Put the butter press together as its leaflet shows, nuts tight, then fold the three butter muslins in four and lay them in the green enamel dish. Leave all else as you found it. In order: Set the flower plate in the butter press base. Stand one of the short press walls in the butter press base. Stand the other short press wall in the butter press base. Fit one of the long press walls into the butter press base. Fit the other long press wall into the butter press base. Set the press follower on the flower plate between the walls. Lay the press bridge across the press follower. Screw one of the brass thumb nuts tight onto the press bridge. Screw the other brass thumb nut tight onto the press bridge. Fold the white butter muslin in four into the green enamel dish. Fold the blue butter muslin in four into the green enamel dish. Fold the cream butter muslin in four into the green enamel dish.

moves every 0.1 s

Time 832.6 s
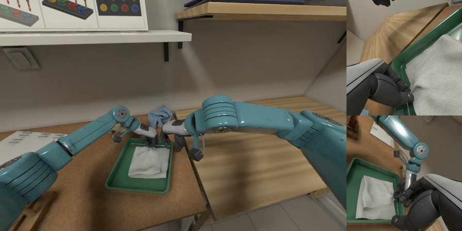C538 R498584315494600505421492561030t515524624i521568625m504570625e592555304 L471618342502600500401502486000t515461625i517448626m506457570e415567278 E488538

Lm500500497
Lm500500497
Lm500500497
Lm500500497
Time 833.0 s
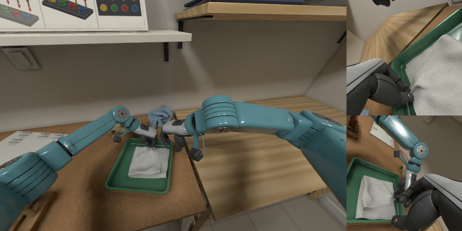C538 R498584315494600505421492561030t515524624i521568625m504570625e592555304 L471619342502600500401502486000t515461625i517448626m506457566e415567278 E488538

Lm500500497
Lm500499498
Lm500499498
Lm500499499
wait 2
L500500500
L500499499
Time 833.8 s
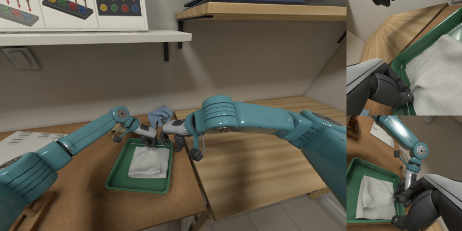C538 R498584315494600505421492561030t515524624i521568625m504570625e592555304 L471618342502600500401502486000t515461625i517448626m506455563e415567278 E488538

L501497499
L501494498
L501492499
L500492499
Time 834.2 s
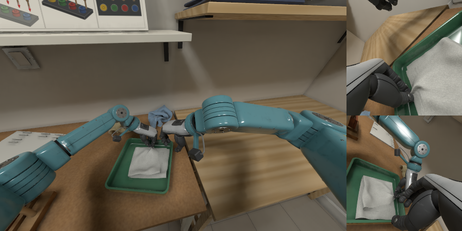C538 R498584315494600505421492561030t515524624i521568625m504570625e592555304 L472616341502600500401502486000t515461625i517448626m506455563e414566278 E488538

L500493499
L500493499
L501494499
L501496499
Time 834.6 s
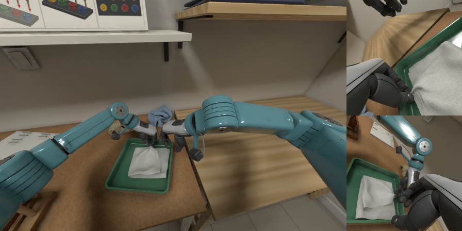C538 R498584315494600505421492561030t515524624i521568625m504570625e592555304 L472613341502600500401502486000t515461625i517448626m506455563e413565278 E488538

hold
hold
L500500500
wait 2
L502500500
L504500499
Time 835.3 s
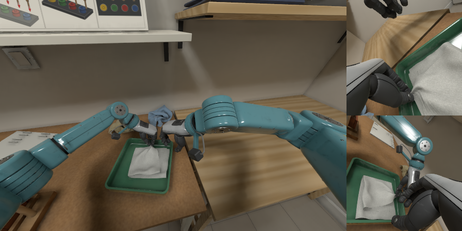C538 R498584315494600505421492561030t515524624i521568625m504570625e592555304 L472613340502600500401502486000t515461625i517448626m506455563e413565278 E488538

L506499499
L508499499
L509499499
L508500498
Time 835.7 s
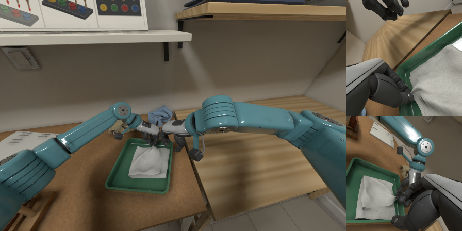C538 R498584315494600505421492561030t515524624i521568625m504570625e592555304 L475612340502600500401502486000t515461625i517448626m506455563e414565279 E488538

L508499498
L509499498
L508499499
L505500499
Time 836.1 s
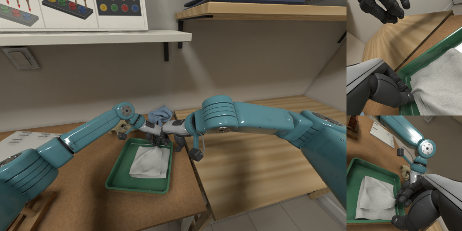C538 R498584315494600505421492561030t515524624i521568625m504570625e592555304 L479612339502600500401502486000t515461625i517448626m506455563e416565279 E488538

hold
hold
L500500500
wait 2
L502500500
L503500499
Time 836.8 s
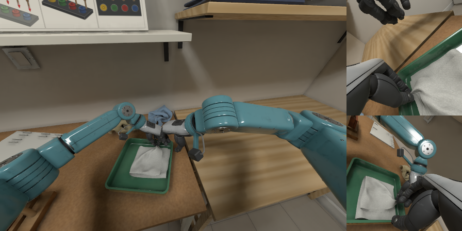C538 R498584315494600505421492561030t515524624i521568625m504570625e592555304 L480612339502600500401502486000t515461625i517448626m506455563e416565279 E488538

L506501498
L507502498
L508502498
L509502498
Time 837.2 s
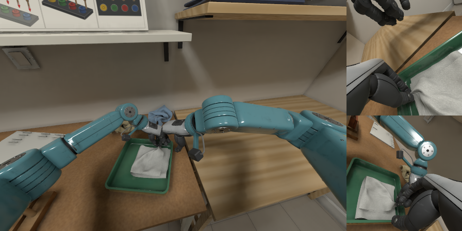C538 R498584315494600505421492561030t515524624i521568625m504570625e592555304 L482613338502600500401502486000t515461625i517448626m506455563e417565280 E488538

L509502498
L508503498
L507504498
L506504498
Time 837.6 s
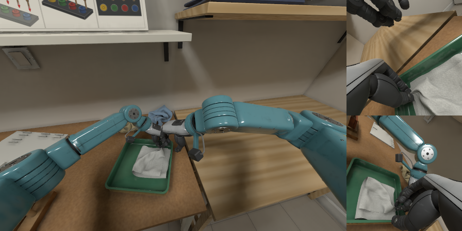C538 R498584315494600505421492561030t515524624i521568625m504570625e592555304 L486614337502600500401502486000t515461625i517448626m506455563e419566280 E488538

L506504498
L507505498
L506505499
L503504499
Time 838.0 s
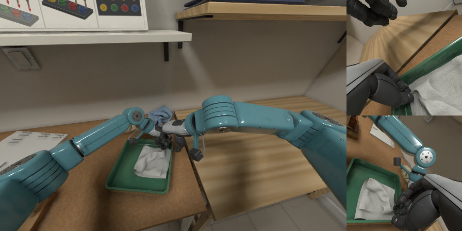C538 R498584315494600505421492561030t515524624i521568625m504570625e592555304 L488616337502600500401502486000t515461625i517448626m506455563e420567280 E488538

hold
hold
L500500500
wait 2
L499500501
L498501502
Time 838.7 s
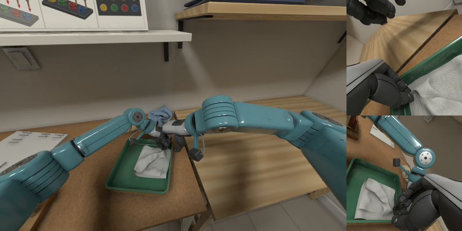C538 R498584315494600505421492561030t515524624i521568625m504570625e592555304 L488616337502600500401502486000t515461625i517448626m506455563e420568280 E488538

L497501502
L497502502
L496502502
L497501501
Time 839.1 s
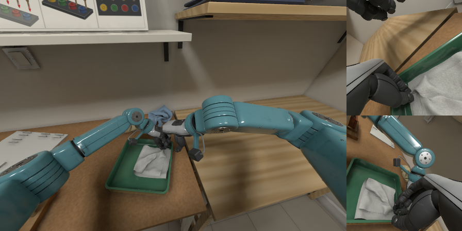C538 R498584315494600505421492561030t515524624i521568625m504570625e592555304 L487617338502600500401502486000t515461625i517448626m506455563e421568280 E488538

hold
hold
hold
L500500501
Lt503475489i505524488m500500502
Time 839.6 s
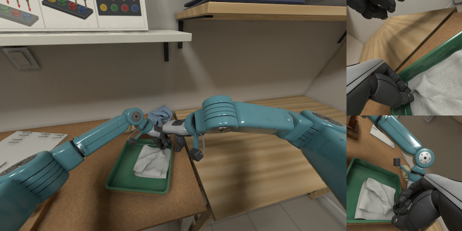C538 R498584315494600505421492561030t515524624i521568625m504570625e592555304 L487617338502600500401502486000t515461625i517448626m506455563e420568280 E488538

Lt501493496i501502498m500500506
Lt500510499i499488499m500502508
Lt500514500i499484500m500500506
Lt500516501i498483500m500499504
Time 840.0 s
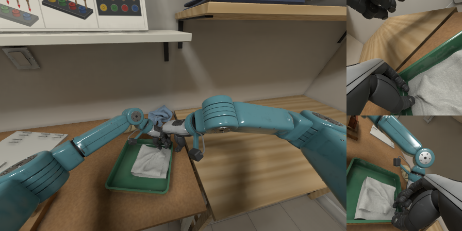C538 R498584315494600505421492561030t515524624i521568625m504570625e592555304 L487617338502600500401502486009t515470624i516436625m506456571e420568280 E488538

Lt500508500i499492500m500500502
Lt500502500i500499500m500500502
Lt500499500
Li500501500m500500502
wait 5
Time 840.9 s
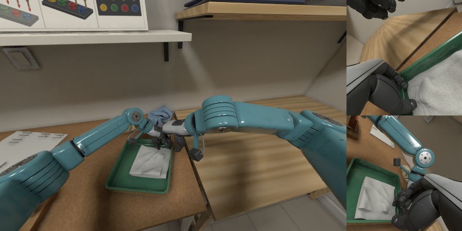C538 R498584315494600505421492561030t515524624i521568625m504570625e592555304 L487617338502600500401502486015t515474624i515432625m506456574e420568280 E488538

L500497500
L500492500
L499487501e496491502
L499483501e496488503
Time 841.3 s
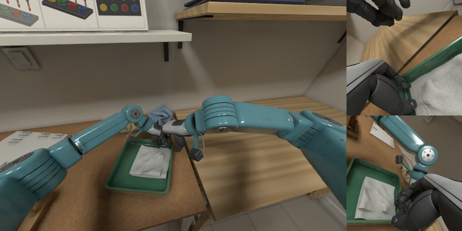C538 R498584315494600505421492561030t515524624i521568625m504570625e592555304 L487613338502600500401502486015t515474624i515432625m506456574e420566280 E488538

L495478502
L490474501
L485474501500499500500
L482477501
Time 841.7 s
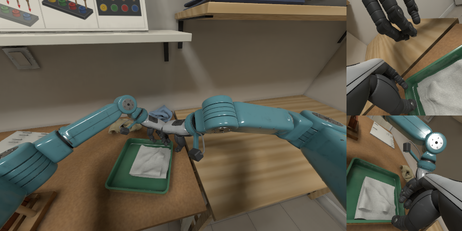C538 R498584315494600505421492561030t515524624i521568625m504570625e592555304 L482603339502600501401502485015t515474624i515432625m506456574e416561281 E488538

L481481501501496499500
L481486501501491497500
L481488500502488496500
L481490500502488497500
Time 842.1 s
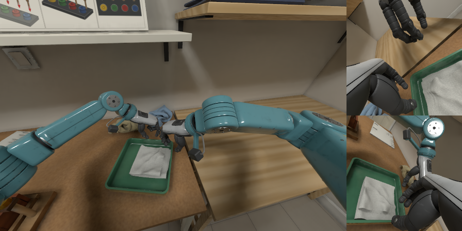C538 R498584315494600505421492561030t515524624i521568625m504570625e592555304 L474597339505600504404506472015t515474624i515432625m506456574e407559277 E488538

L481491500502489497500
L481491500501489497500
L481491501502488497500
L481492501502488496500e479496486
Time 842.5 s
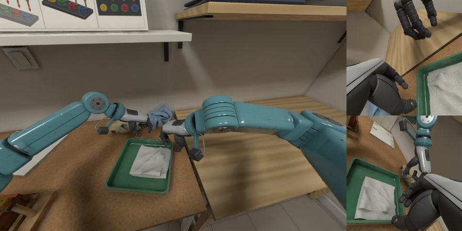C538 R498584315494600505421492561030t515524624i521568625m504570625e592555304 L466593339509599508411511456015t515474624i515432625m506456574e398559272 E488538

L480493500502489496500e480497485
L479493500502489497500
L479494500502488497500
L479495500502488497500
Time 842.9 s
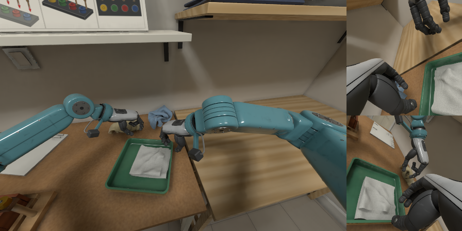C538 R498584315494600505421492561030t515524624i521568625m504570625e592555304 L457590339512598512420517442015t515474624i515432625m506456574e390559265 E488538

L478496499501488497500
L478496499501489497500
L479497500502489497500
L480498500502490497500
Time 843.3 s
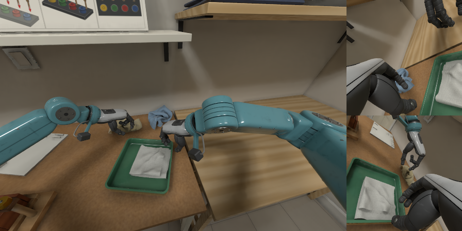C538 R498584315494600505421492561030t515524624i521568625m504570625e592555304 L448588339514597517432522430015t515474624i515432625m506456574e384559258 E488538

L482499500502491497500
L485500500501492498500
L489500500501494498500
L492500500501496499500
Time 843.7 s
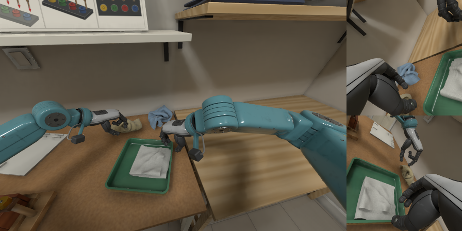C538 R498584315494600505421492561030t515524624i521568625m504570625e592555304 L442588339516597520441526424015t515474624i515432625m506456574e380559253 E488538

L495500500
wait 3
Ri500501500m500499500
Rt500494501i499509502m500492495
Rt500481502i498522502m501479480
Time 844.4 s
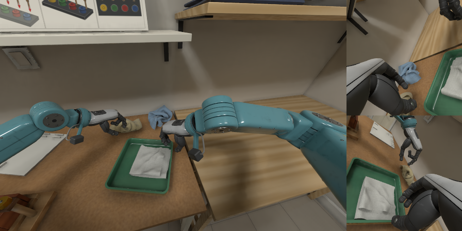C538 R498584315494600505421492561031t515523624i521571626m504567624e592555304 L441588340515597521441526423015t515474624i515432625m506456574e380559252 E488538

Rt500473501i495527500m501477465
Rt500473499i495524498m501485462
Rt500480497i498516497m500496473
Ri498509497m501498487
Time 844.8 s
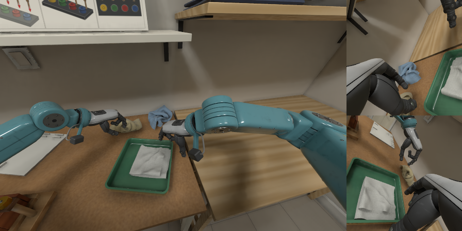C538 R498584315494600505421492561065t515493625i516602625m505545582e592555304 L441588340515597521441526423015t515474624i515432625m506456574e380559252 E488538

Rm501498493
Ri499502499m501499495
hold
R500500501t500507501i500490502
